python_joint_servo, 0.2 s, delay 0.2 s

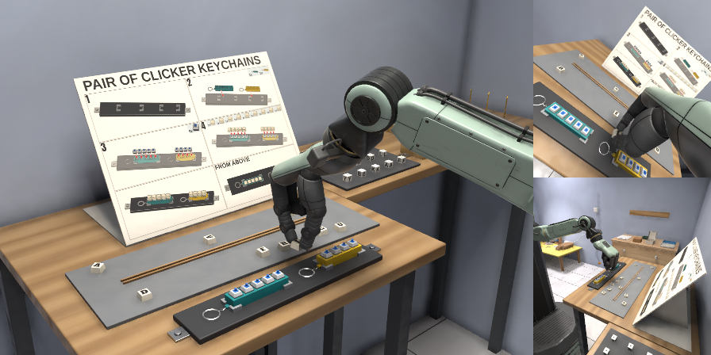R joints -26 -3 110 -9 -72 16, 513 197 65, -2 1 -100, 99 17 -2, 2, tips 20 40 148, 21 70 151, 8 53 81, -13 50 72. Torso joints 727. Base. Camera -148 647 486, 80 -47 -38, -51 -86 0
arm.servo_j([-0.451, -0.046, 1.914, -0.160, -1.263, 0.285])
arm.gripper.move(0.002)
arm.move_thumb(0.020, 0.040, 0.148)
arm.move_index(0.021, 0.070, 0.151)
arm.move_middle(0.008, 0.053, 0.081)
arm.move_ring(-0.013, 0.050, 0.072)
torso.move(0.727)
base.move(0.000, 0.000, 0.000)

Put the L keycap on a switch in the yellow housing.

arm.servo_j([-0.408, -0.110, 1.981, -0.212, -1.299, 0.359])
arm.gripper.move(0.001)
arm.move_thumb(0.020, 0.046, 0.147)
arm.move_index(0.022, 0.064, 0.148)
arm.move_middle(0.008, 0.053, 0.080)
arm.move_ring(-0.013, 0.049, 0.072)
